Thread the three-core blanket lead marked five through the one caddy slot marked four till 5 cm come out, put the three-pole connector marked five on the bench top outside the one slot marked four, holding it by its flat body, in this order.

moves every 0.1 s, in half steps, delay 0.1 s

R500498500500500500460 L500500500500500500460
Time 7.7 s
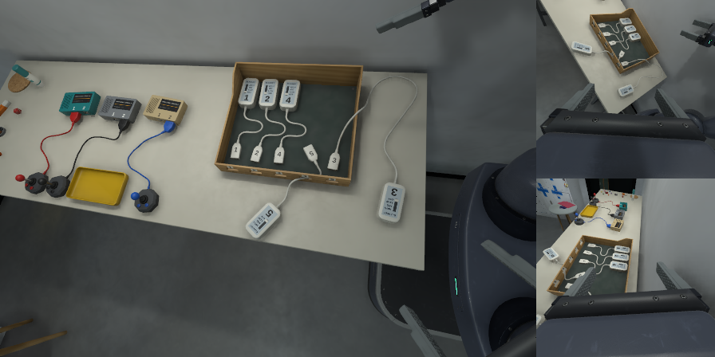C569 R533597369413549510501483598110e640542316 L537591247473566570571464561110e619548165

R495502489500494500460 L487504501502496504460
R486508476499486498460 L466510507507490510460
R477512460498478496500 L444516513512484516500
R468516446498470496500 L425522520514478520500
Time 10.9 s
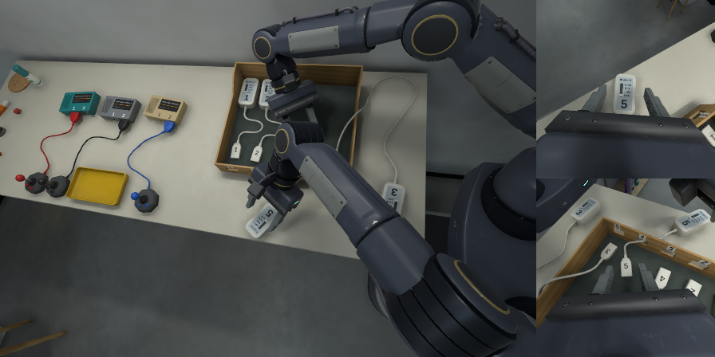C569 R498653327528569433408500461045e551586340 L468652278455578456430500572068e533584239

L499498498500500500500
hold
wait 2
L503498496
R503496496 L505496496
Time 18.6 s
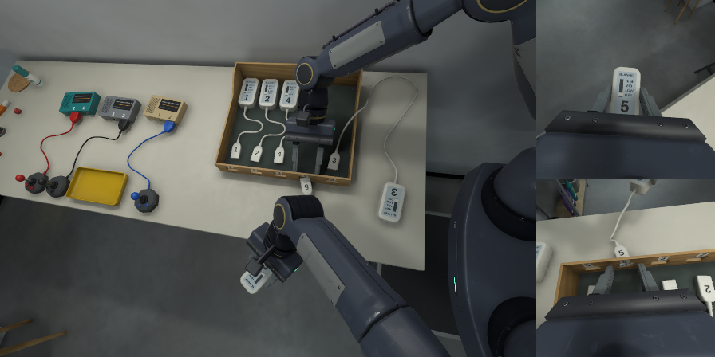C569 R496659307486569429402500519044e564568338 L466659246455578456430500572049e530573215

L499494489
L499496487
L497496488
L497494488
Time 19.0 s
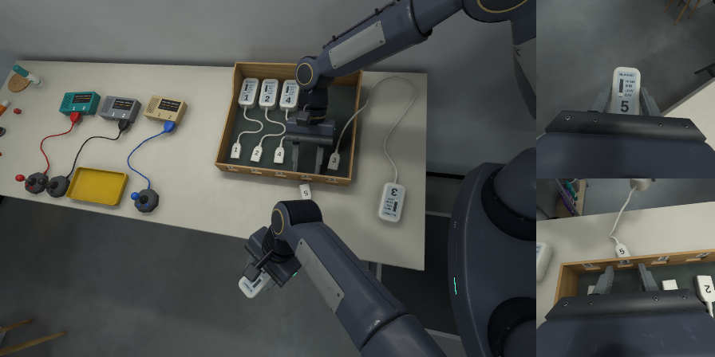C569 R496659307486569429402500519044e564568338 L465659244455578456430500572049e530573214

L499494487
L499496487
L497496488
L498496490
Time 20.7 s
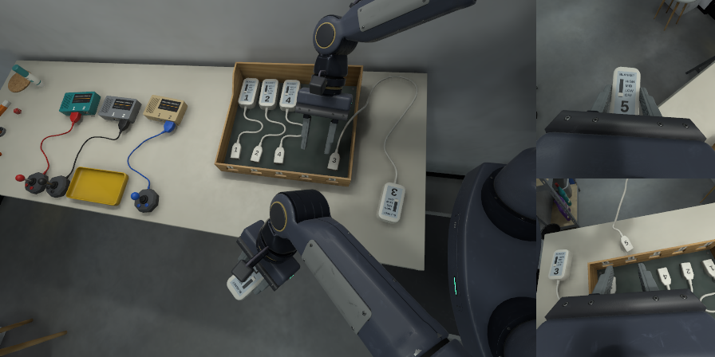C569 R504642316477570433405500532044e577557337 L465638246449575459437499578049e536565211

R563480530504534498500 L511428552494516507500
R566484528504534498500 L510426555494520507500
R569490525504532498500 L509426556496524506500
R572494521503532496500 L507428557498526505500
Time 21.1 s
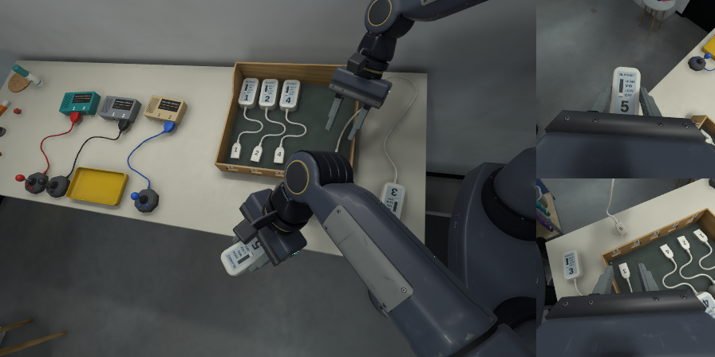C569 R520638323460572444418500558044e601546334 L467620259439571465450500587049e542559214

R573498523503532496500 L506426559499530507500
R565500520502528499500 L506428559499536507500
R559500517502524499500 L506430564499540507500
R550498512501520497500 L507440567498544505500
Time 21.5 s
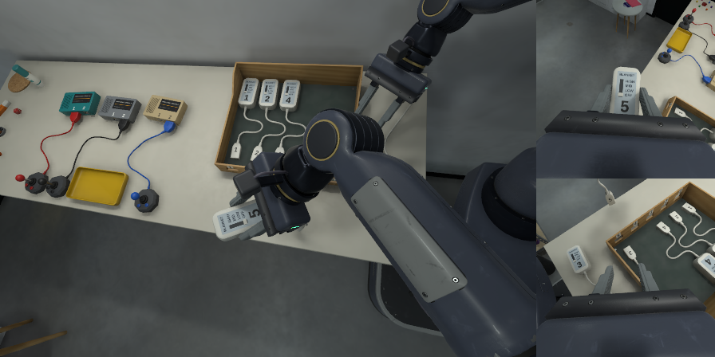C569 R534638328450574455433500574044e617543329 L468605273428567481475500597049e546556215

R538498511501516497500 L509448571500548504500
R520498504502508499500 L510460568500548504500
R506500499 L513468565502548504500
L515474566502548504500
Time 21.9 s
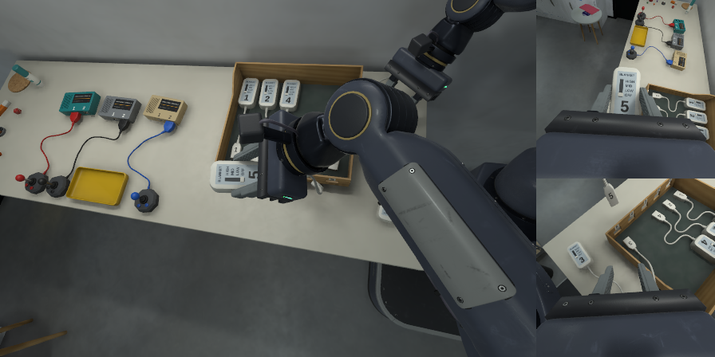C569 R539638330447574459439500579044e623542327 L470596287424565504506500600049e547555213

L519476564502550504500
L520480561501548502500
L522484560503548501500
L524488560503548501500
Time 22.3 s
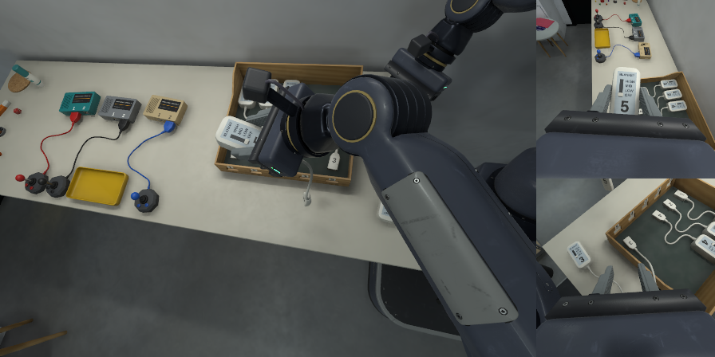C569 R539638330447574459439500579044e623542327 L474592303432564536546500589049e544557210

L528490560501550502500
L530496559501550502500
L531496556503550501500
L535498554502548499500
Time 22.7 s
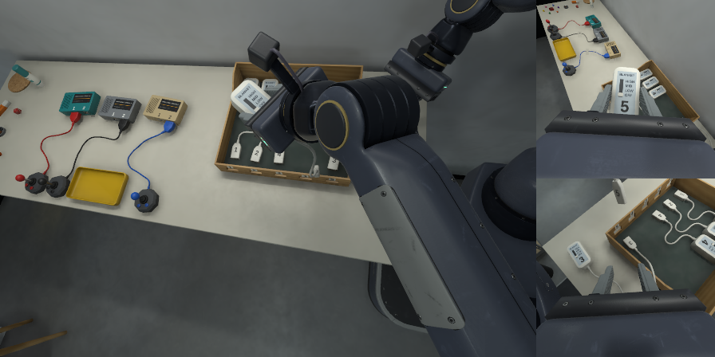C569 R539638329447574459439500579044e623542327 L480591317449563559576500565049e538563209

L537498551500546500500
L536500547501544502500
L535500541503542501500
L533500537503538501500
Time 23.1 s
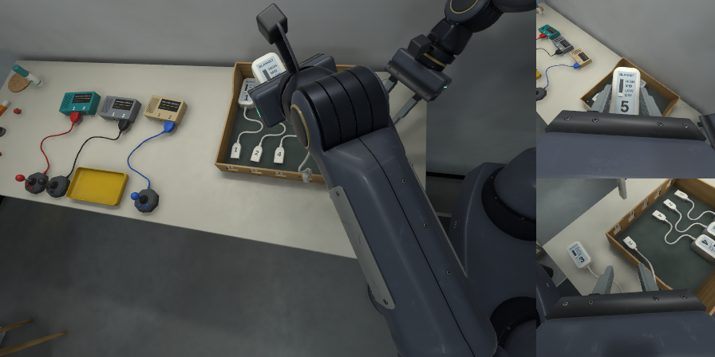C569 R539638329447574459439500579044e623542327 L488591328472562573593500537049e531571213

L531498532500534500500
L531498528500530500500
L527500525502528499500
L525500519503524501500
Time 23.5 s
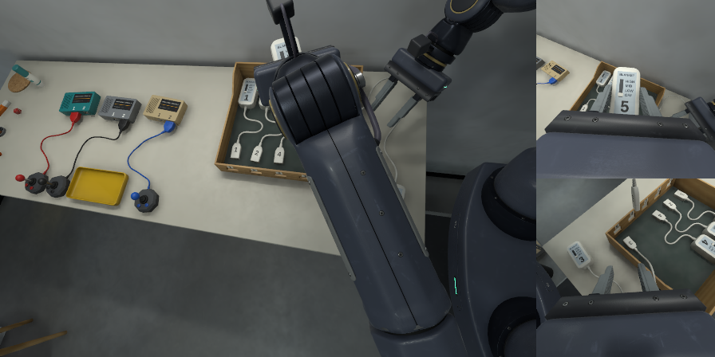C569 R539638329447574459439500579044e623542327 L494591335490562578599499513049e528578220

L521500517501520502500
L519500513500518500500
L516500510500516500500
L512498507500512500500
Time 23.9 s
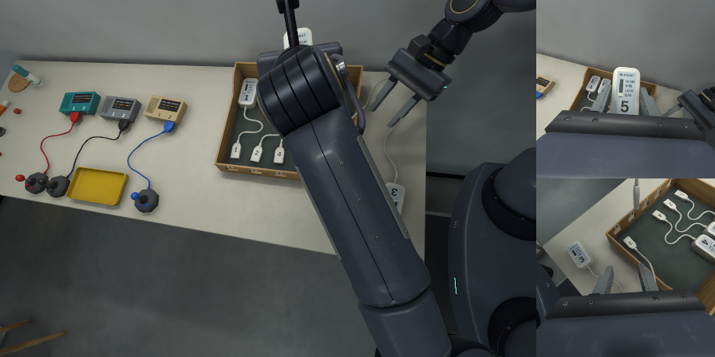C569 R539638330447574459439500579044e623542327 L497592338500562579600500501049e527581224

L510498506500508500500
hold
L504498498
hold
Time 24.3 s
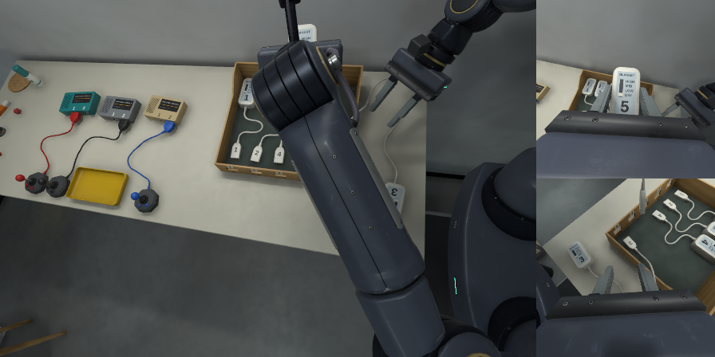C569 R539638329447574459439500579044e623542327 L499592340504562579600500495049e528583227

hold
hold
hold
hold
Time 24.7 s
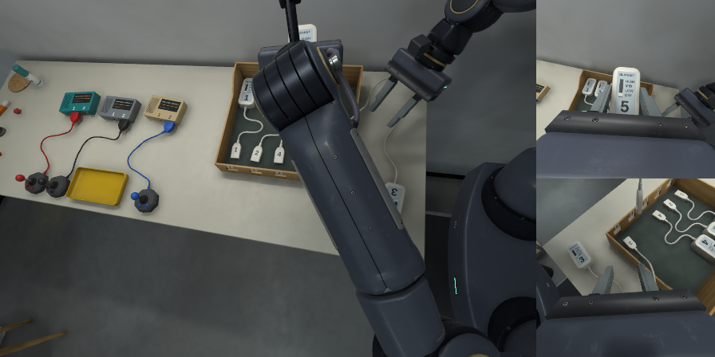C569 R539638329447574459439500579044e623542327 L499592339504562579600500496049e528583227

hold
hold
hold
hold
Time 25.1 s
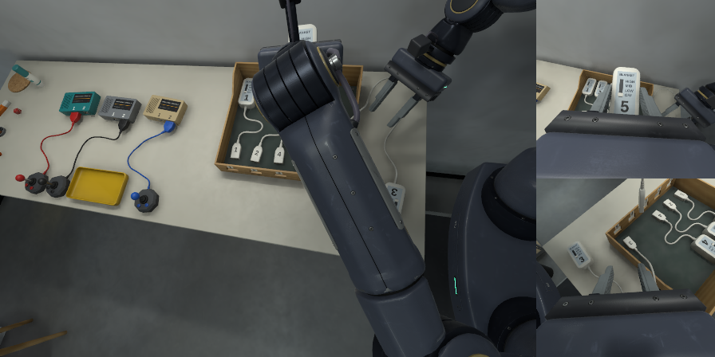C569 R539638329447574459439500579044e623542327 L499592339504562579600500496049e528583227

hold
hold
hold
hold
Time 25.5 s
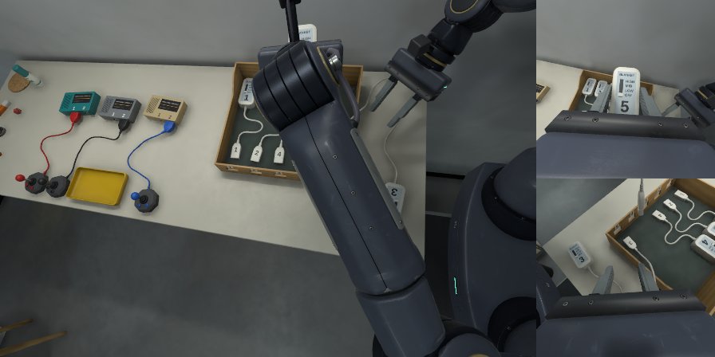C569 R539638329447574459439500579044e623542327 L499592339504562579600500496049e528583227

hold
hold
hold
hold
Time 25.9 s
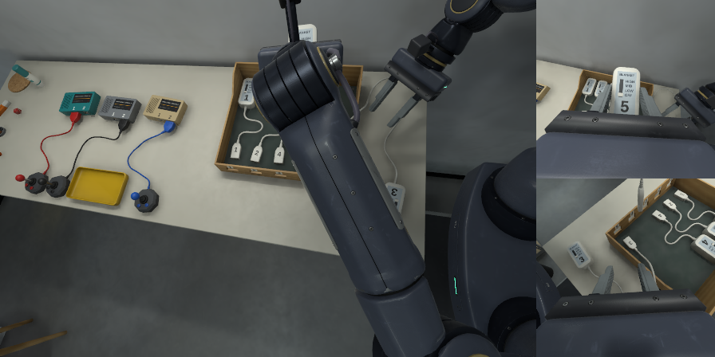C569 R539638329447574459439500579044e623542327 L499592339504562579600500496049e528583227

hold
hold
hold
hold
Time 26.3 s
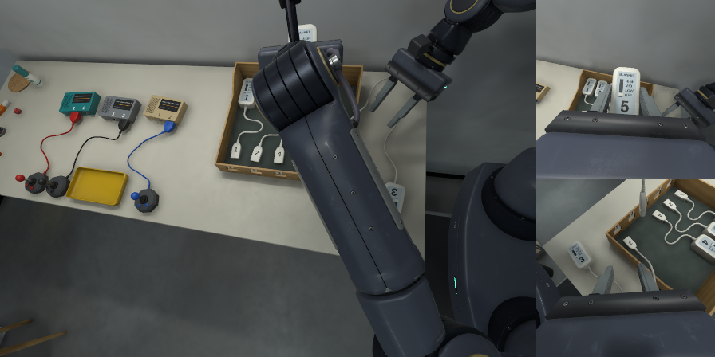C569 R539638329447574459439500579044e623542327 L499592339504562579600500496049e528583227

hold
hold
hold
hold
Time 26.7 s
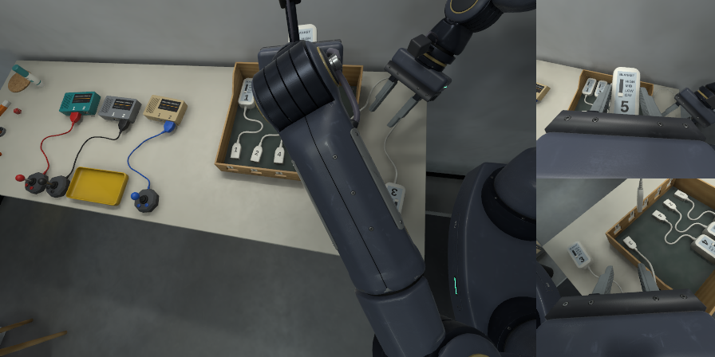C569 R539638329447574459439500579044e623542327 L499592339504562579600500496049e528583227

hold
hold
hold
hold
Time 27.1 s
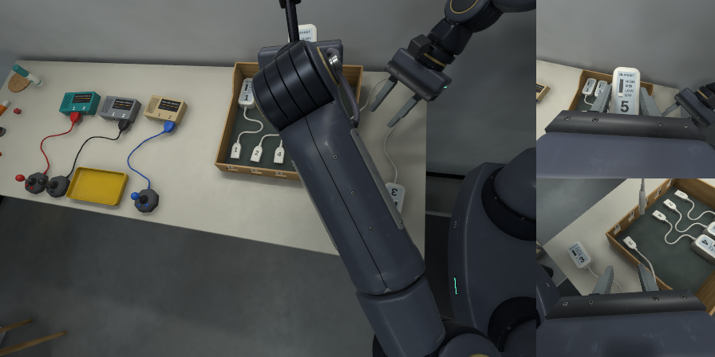C569 R539638329447574459439500579044e623542327 L499592339504562579600500496049e528583227

hold
hold
hold
L507506497500508500500
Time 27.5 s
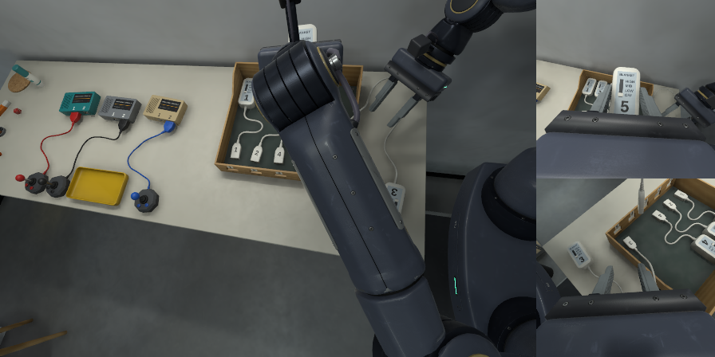C569 R539638329447574459439500579044e623542327 L499592339504562579600500496049e528583227

L514516496500514500500
L518528496501520502500
L522536494501524502500
L522546494500528500500
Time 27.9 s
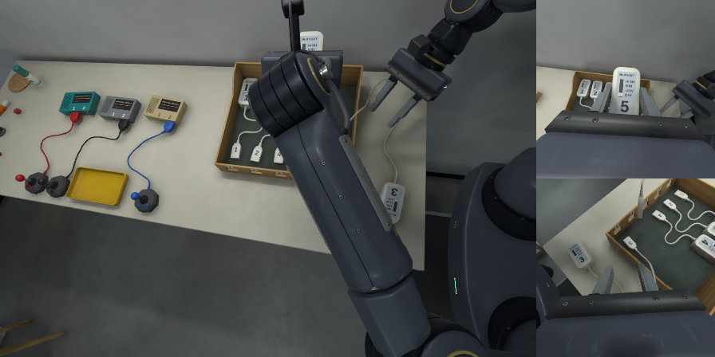C569 R539638329447574459439500579044e623542327 L502598339515562577598500481049e525588227

L522552496500526500500
L519556502500520500500
L511556510500512500500
L507550525
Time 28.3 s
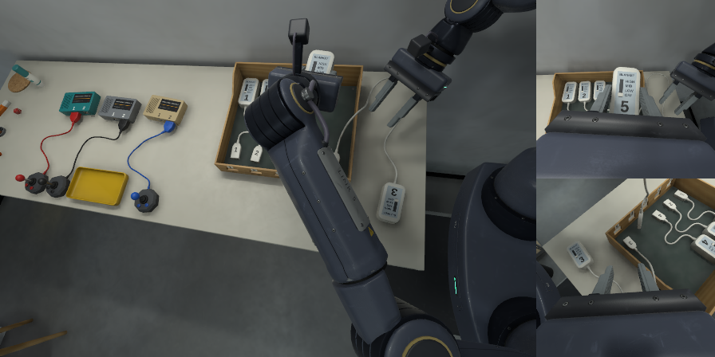C569 R539638329447574459439500579044e623542327 L505609340526562574594500467049e523594228

L506544537498500501500
L506540541496498502500
L506542541496498502500
L503546539496494502500
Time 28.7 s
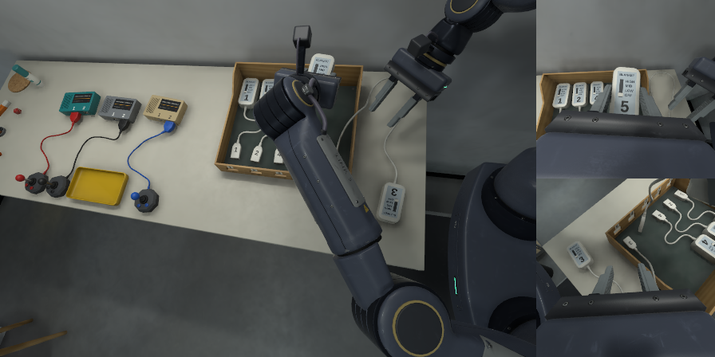C569 R539638330447574459439500579044e623542327 L506621349526564573594500467049e526600238

L499546536496490502500
L500546533495490503500
L501550530495490503500
L501554526495488503500
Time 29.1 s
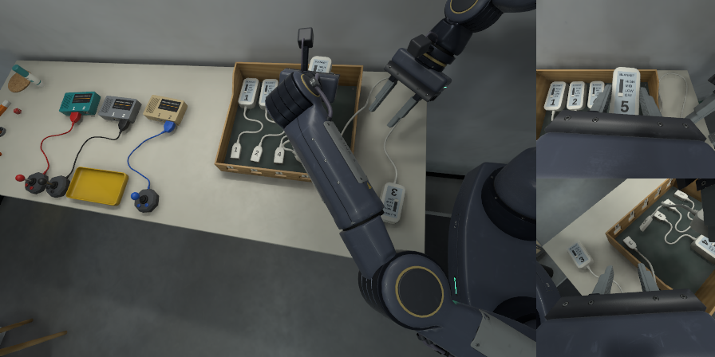C569 R539638330447574459439500579044e623542327 L506632357520567572596500473049e529604246

L501556522492488502500
L501554517492490502500
L501556515490490502500
L500550509490490502500
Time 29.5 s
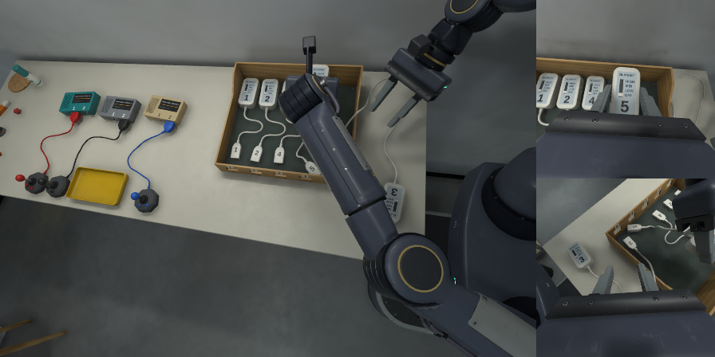C569 R539638330447574459439500579044e623542327 L506645362513572568598500482049e532609251

L503542505492492502500
L501532502495494503500
L500524500496496502500
L502512499
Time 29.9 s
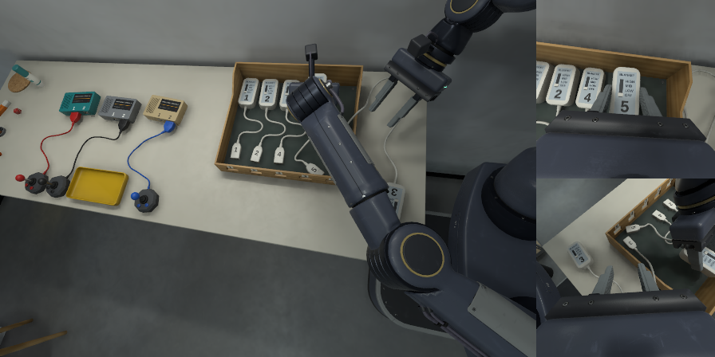C569 R539638330447574459439500579044e623542327 L506652363509575565599500486049e533611254

hold
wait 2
L509506500498500501500
L517516503496502502500
L521520503496504502500
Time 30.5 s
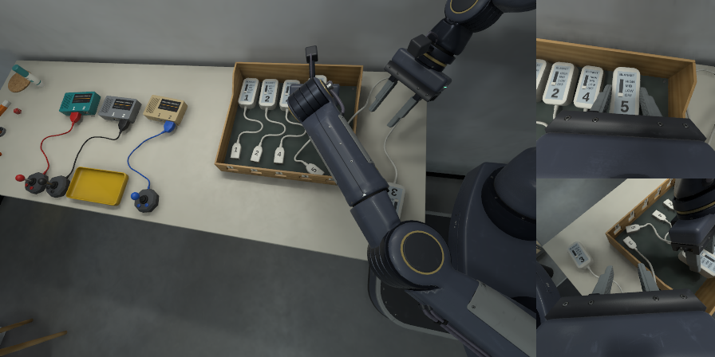C569 R539638329447574459439500579044e623542327 L507655364509576564599500486049e534612255

L519520502
L516522501497502499500
L513524500497502499500
L509520500
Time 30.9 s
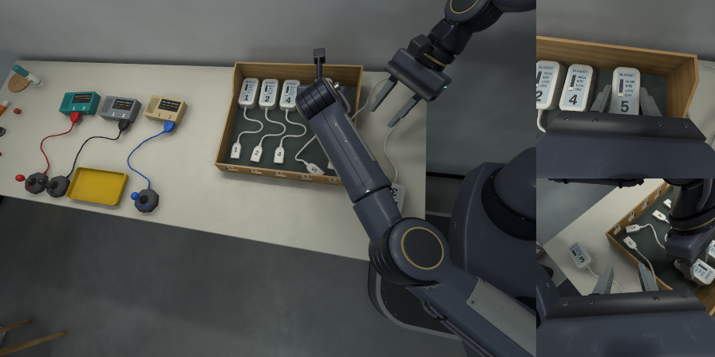C569 R539638329447574459439500579044e623542327 L510660365510578562599500484049e535615256

L503514496
hold
hold
hold
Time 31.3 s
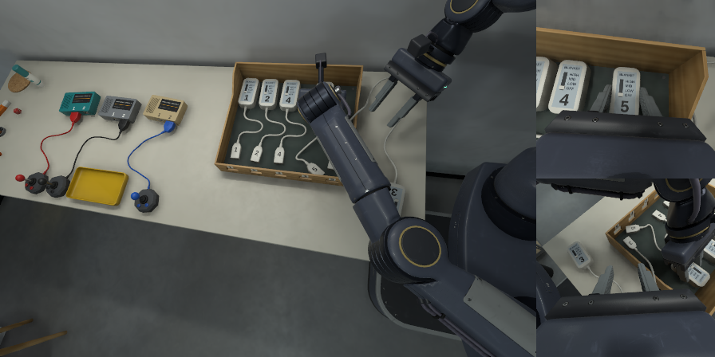C569 R539638329447574459439500579044e623542327 L511663365510578562599500484049e535616256

L502498499500500500515
hold
hold
L503498496
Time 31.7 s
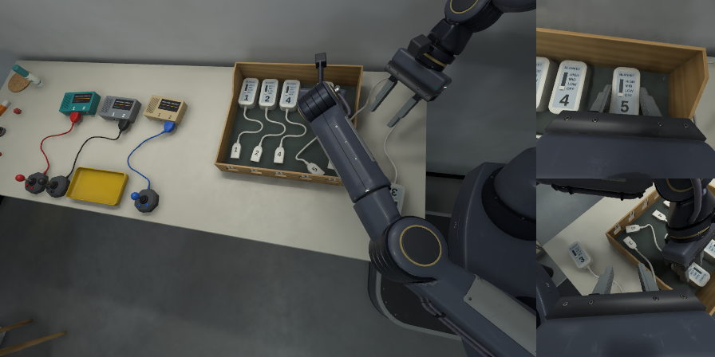C569 R539638330447574459439500579044e623542327 L511663365510578562599500484056e535616256

hold
hold
hold
hold
R501498497500500500491 L500470487
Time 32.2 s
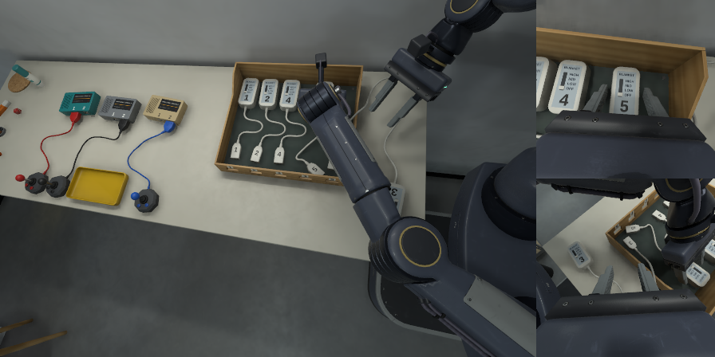C569 R539638329447574459439500579044e623542327 L511663365510578562599500484064e535616256

L497440470
R503496496 L490420450e467442445
L485418430
L480442406500502500500
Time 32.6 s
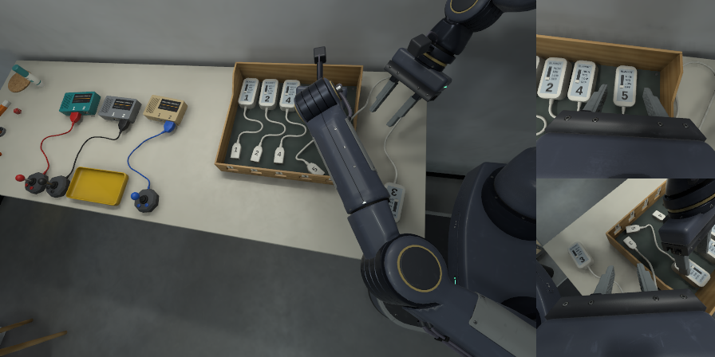C569 R539638329447574459439500579035e623542327 L509650357510578562599500484064e530608249

R499500498 L475474386
R490500494502490499500 L470490375502502499500
R483498488502478499500 L471494377
R473498486502468499500 L468496376
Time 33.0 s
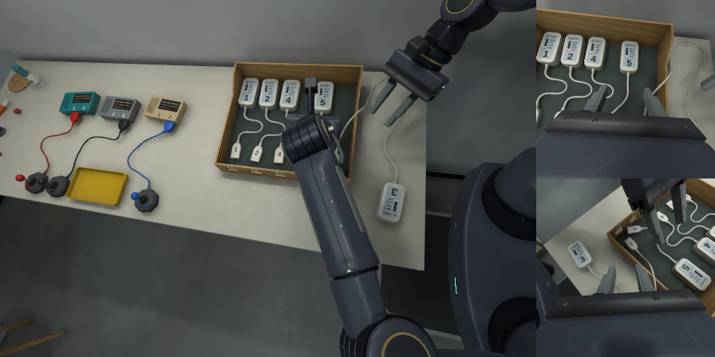C569 R537638328451575455432500574035e619542328 L502645329510577563599501483064e518600217

R468500484502462499500 L472496379502502499500
R465500481502456499500 L472502385
R461500479504452498500 L476512392
R459502479504452500500 L480526410499502498500
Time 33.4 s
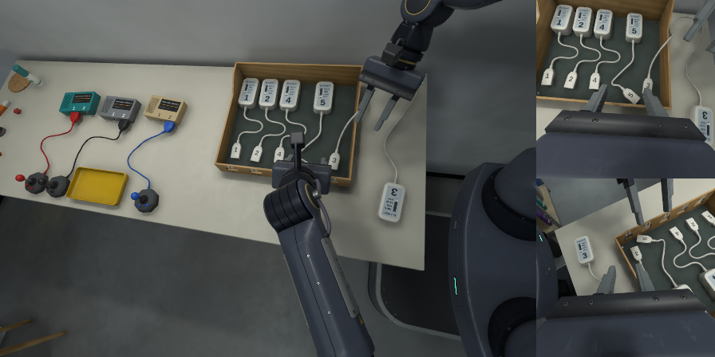C569 R530638325466576445415500552035e608544332 L497645307511577563598501483064e516599198

R460504481503452501500 L486538427
R463506482503452501500 L492538451500502500500e503518459
R461506483503452501500 L495534465e502514472
R461506483503452501500 L498518481
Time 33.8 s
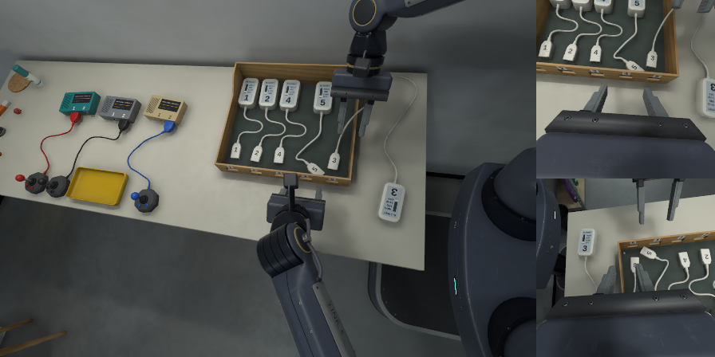C569 R520640321492578438401499512035e587551336 L493654292511577563598501482064e517604183

R464508484503452501500
R462510485503450501500 L502500499
R463512487504452503500
R465516488504454503500
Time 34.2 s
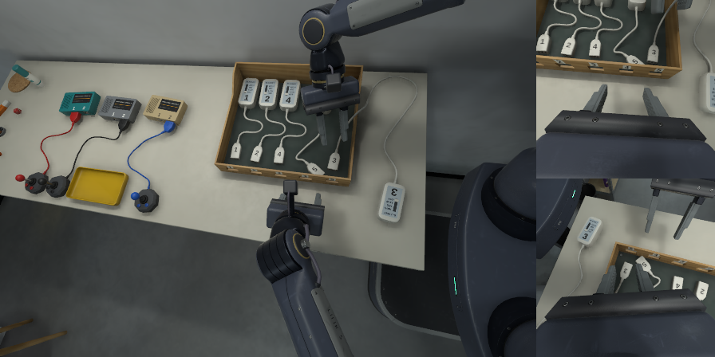C569 R511642318514579440403498475035e571560336 L493655292512577563598500482064e517604183

R465518488503456501500
R470518488503460501500
R473518490502464504500
R479516492501470502500
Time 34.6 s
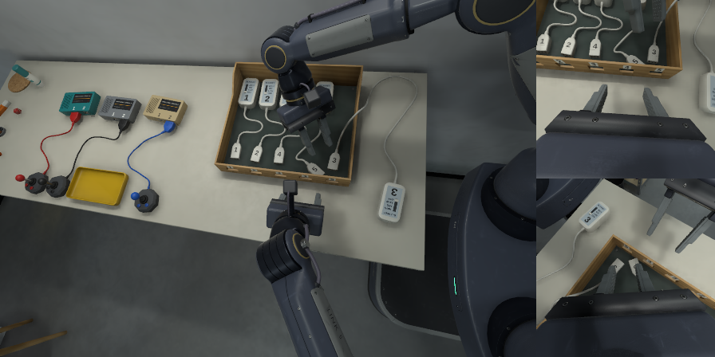C569 R504646316530580449416498446035e559570333 L493655292512577563598500482064e517604183

R481518493501476502500
R480522494501484502500
R480524494501490502500
R489516494
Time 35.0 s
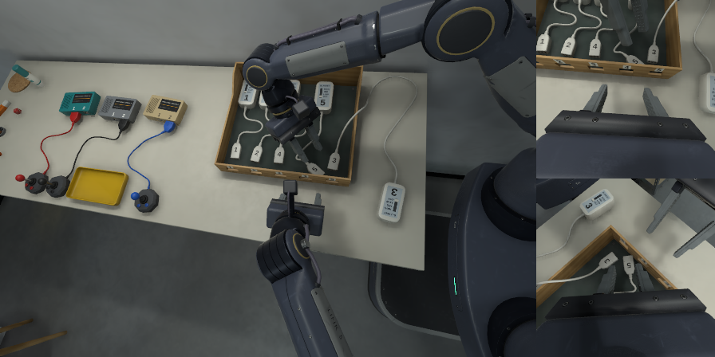C569 R499651315537581454424497435035e551578330 L493655292512577563598500481064e517604183

R498502496
hold
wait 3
R503500501
hold
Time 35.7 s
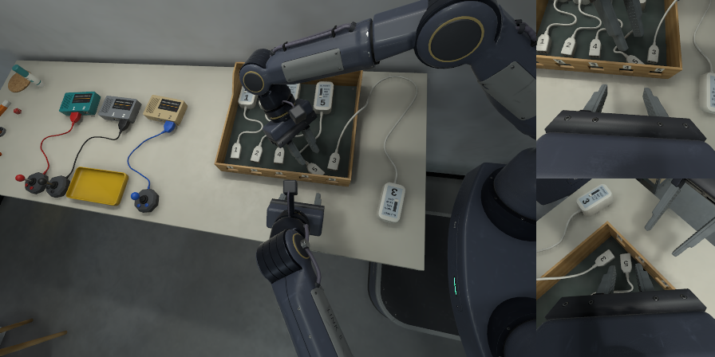C569 R499652314536581454424497435035e551578330 L493655292512577563598500481064e517604183

hold
hold
R503520496500496496497
R506542493499494494500
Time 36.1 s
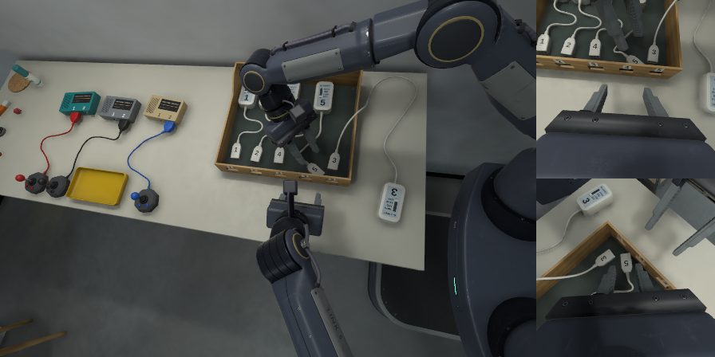C569 R499653314538580454425498434035e550580330 L493655292512577563598500481064e517604183

R506548490499494494500 L500500500
R509540491500496496500
R507532492499498498500
R506524495
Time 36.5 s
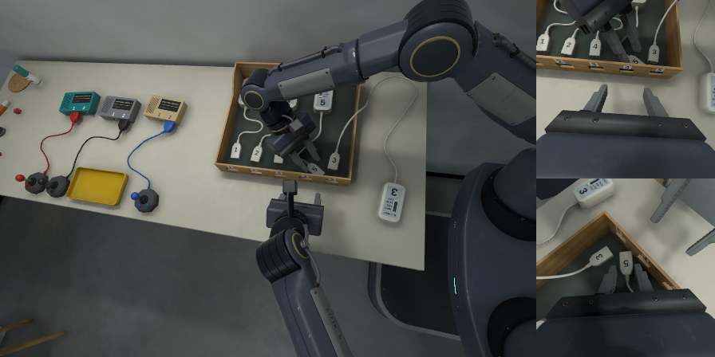C569 R500663312542579455427500432032e547585329 L493655292512577563598500481064e517604183

R504510498
R502502499
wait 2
R502498499500500500468
hold
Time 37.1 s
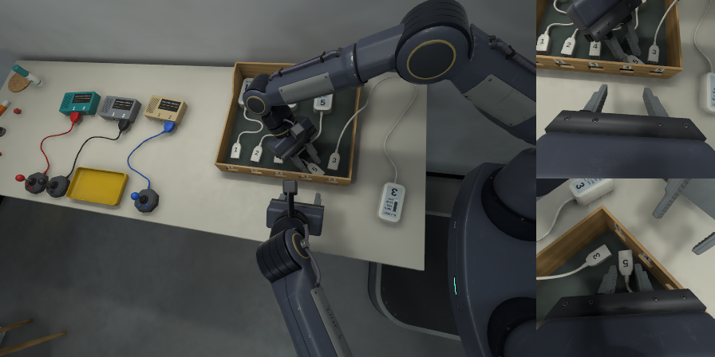C569 R500665312542579455427500432032e546585329 L493655292512577563598500481064e517604183

hold
hold
hold
hold
R501492506501508502500
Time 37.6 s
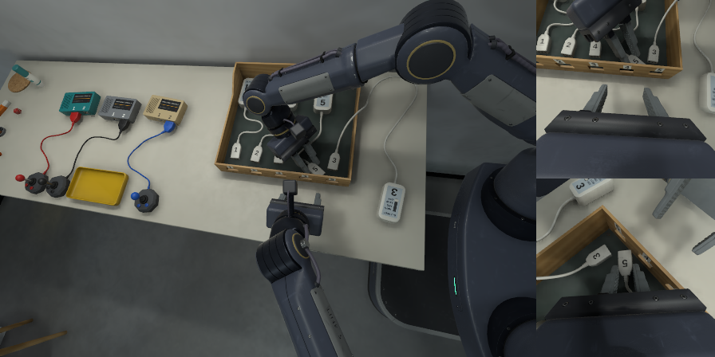C569 R500665312542578455427500432025e546585329 L493655292512577563598500481064e517604183

R498484514501516502500
R496482515500524500500
R494486511500530500500
R495488509500532500500
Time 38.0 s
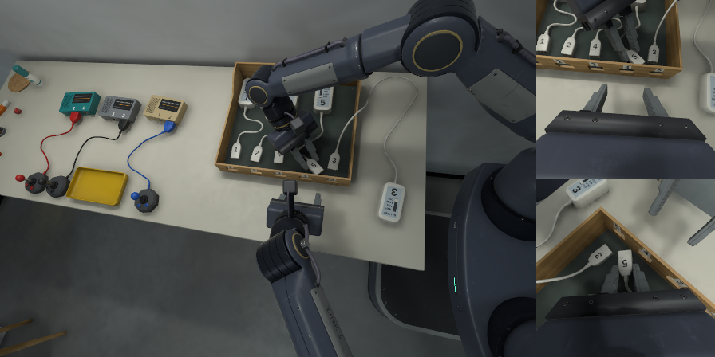C569 R499662315535579450418500443025e550582333 L493655292512577563598500481064e517604183

R499492507500534500500
R500494504500534500500
R500494504500534500500
R500494504500536500500
